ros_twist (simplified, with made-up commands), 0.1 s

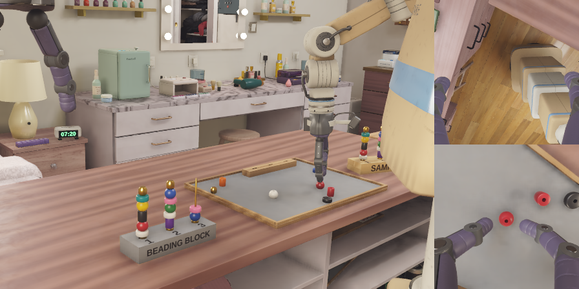R 271 -506 47, -8 0 -100, -3 100 0, 30, tips 0 -24 146, 0 23 147. L 453 280 307, 0 0 -100, 0 -100 0, 126, tips 0 75 146, 0 -74 147. Base. Camera 95 687 410, 34 -91 -25, -93 -36 4

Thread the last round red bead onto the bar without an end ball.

right_twist: {linear: {x: 0.003, y: 0.000, z: -0.049}, angular: {x: 0.00, y: 0.00, z: 0.00}}
right_gripper: {position: 0.030}
right_thumb: {thumb_x: 0.000, thumb_y: 0.000, thumb_z: 0.000}
right_index: {index_x: 0.000, index_y: 0.000, index_z: 0.000}
left_twist: {linear: {x: 0.000, y: 0.000, z: 0.000}, angular: {x: 0.00, y: 0.00, z: 0.00}}
left_gripper: {position: 0.126}
left_thumb: {thumb_x: 0.000, thumb_y: 0.000, thumb_z: 0.000}
left_index: {index_x: 0.000, index_y: 0.000, index_z: 0.000}
cmd_vel: {linear: {x: 0.000, y: 0.000}, angular: {z: 0.00}}
